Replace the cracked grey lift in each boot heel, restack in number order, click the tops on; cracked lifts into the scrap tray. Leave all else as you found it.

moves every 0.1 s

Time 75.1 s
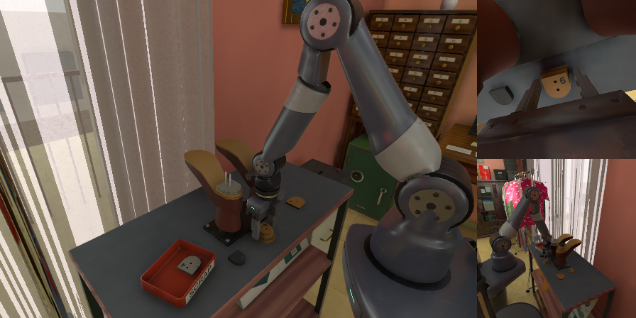C527 R521638405499600501569500572060e543501390

R500463499
R499456498
R496453496
R492453494
R487454493500500500509
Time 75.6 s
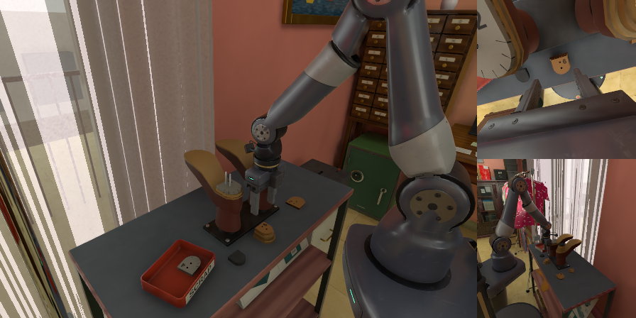C527 R518614403499600501569500572060e559488378

R481456492
R476459494
R471462497
R467467505
R464474513
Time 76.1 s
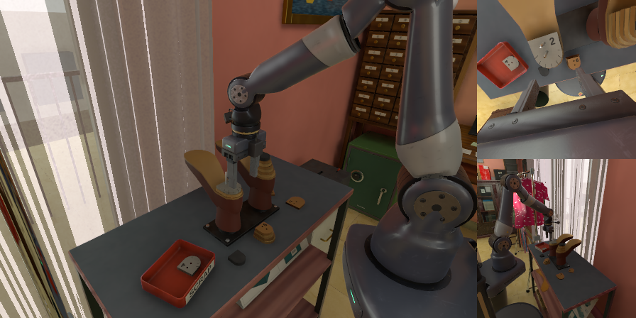C527 R505594402499600501569500572069e565484371

R470484518
R478494519
R488505515
R496516506
R500523501
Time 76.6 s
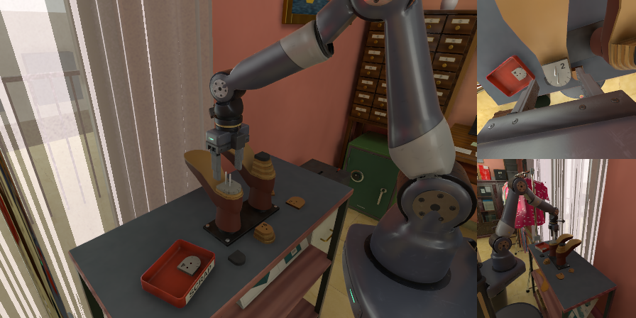C527 R495593409500600501569500572069e557488376

R501525500
R501521500
R501515500
R501509500500500500460
R501504500500500500460
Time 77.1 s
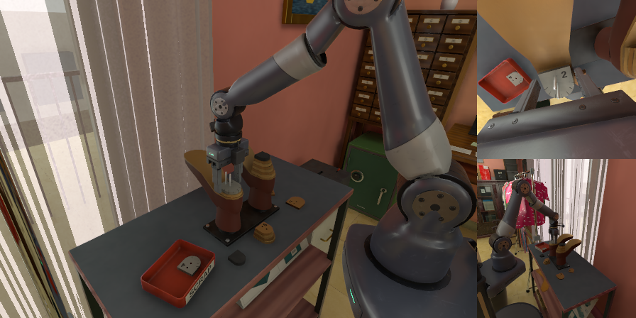C527 R495603409500600501569500572065e552491378

R501502500500500500460
R501500500500500500460
R501500500500500500490
R501500500500500500490
R500500500500500500490
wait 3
R501492500
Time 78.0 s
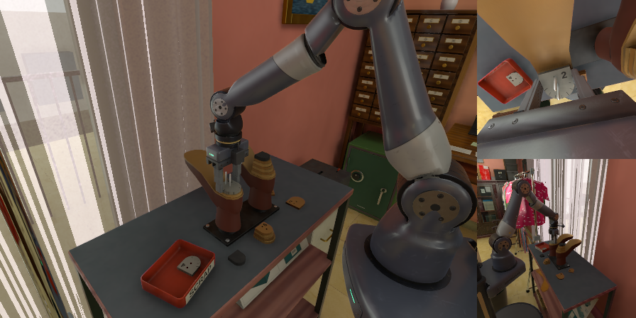C527 R495604409500600501569500572053e552491378

R501483500
R501476500
R500474500
R500474500
R500476498
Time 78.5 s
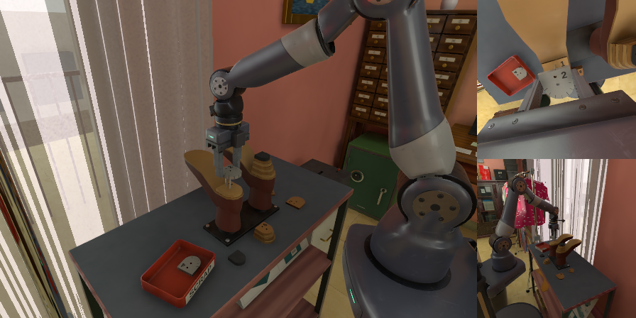C527 R495591409499600501569500572053e558488375

R496483492500496500500
R490492483500490500500
R482503472500480500500
R478513464500470500500
R476520461500464500500
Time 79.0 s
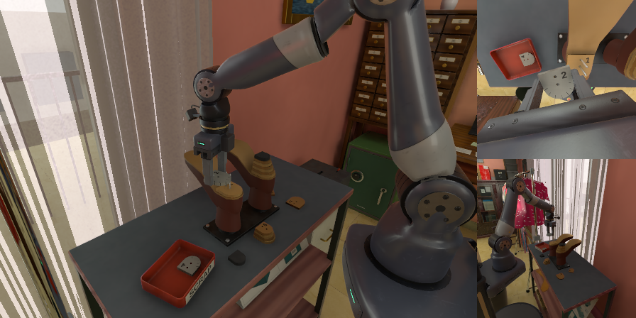C527 R486591396500600501539499592053e555488371

R477523463500464500500
R478527464499464500500
R478529465499464500500
R479531465500463500500
R480532466500463500500
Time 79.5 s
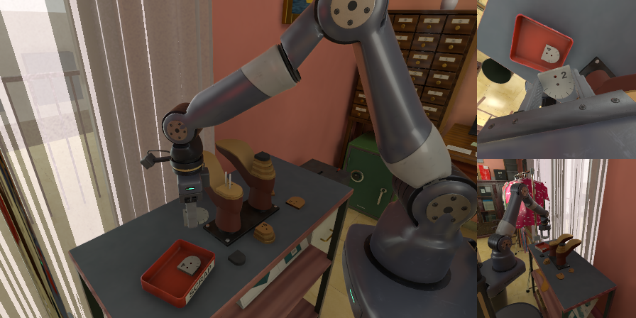C527 R473607376500600501471499596053e540496366

R481533469499464501500
R481535470499464501500
R483536472500466500500
R485535476500470500500
R490528483500480501500
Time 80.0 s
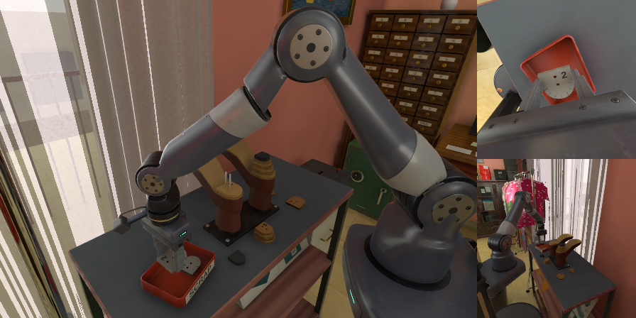C527 R463627361500600501420499560053e525509359

R495520490500489501500
R499510497
hold
hold
R501498500
hold
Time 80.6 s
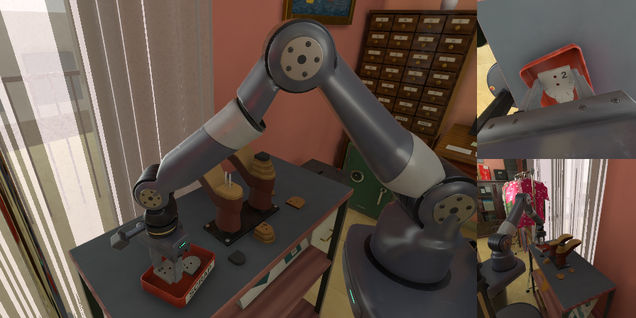C527 R462631359499600501417499556053e522512358

hold
R501498501
hold
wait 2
R502506499500495500500
R502514498500491500500
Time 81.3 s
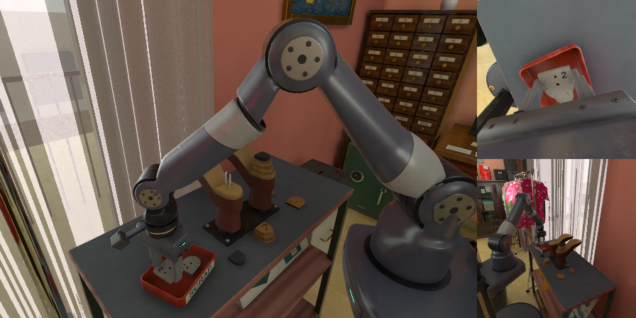C527 R462631359499600501415499553053e522513358

R501520499500494500500
R501521500500498500500
R501516501
R501510501
hold
